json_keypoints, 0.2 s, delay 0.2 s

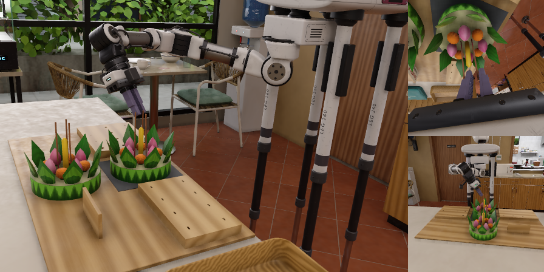R 778 49 182, -27 47 -84, -87 -49 1, 14. Base. Camera 1206 1078 517, -50 -79 -34, -86 51 6
{"arm": {"points": [810.5, -7.8, 283.0, 792.7, 57.0, 182.1, 763.3, 40.5, 182.3]}, "base": [0.0, 0.0, 0.000]}

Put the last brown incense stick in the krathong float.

{"arm": {"points": [777.9, 8.4, 346.2, 787.3, 61.8, 233.7, 726.6, 27.7, 234.0]}, "base": [0.2, 0.1, 0.000]}
